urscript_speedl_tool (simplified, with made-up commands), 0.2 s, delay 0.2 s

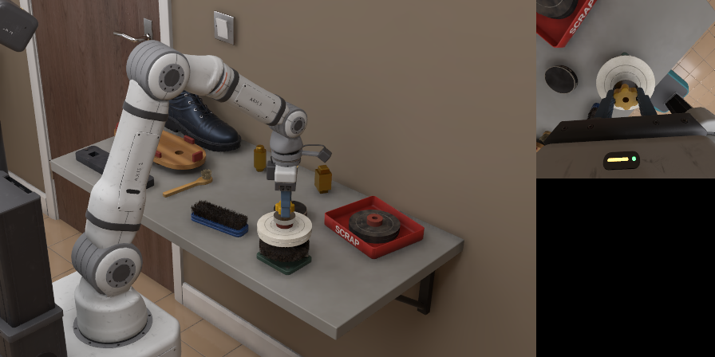R 51 1020 1716, 1 100 0, -8 0 -100, 39. Base. Camera 1169, 0 48 88, 100 -1 0

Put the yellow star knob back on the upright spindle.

speedl(in_tool([-0.002, 0.001, 0.005, 0.01, 0.03, 2.06]), a=5)
rq_move(186)
set_base([0.000, 0.000, 0.00])
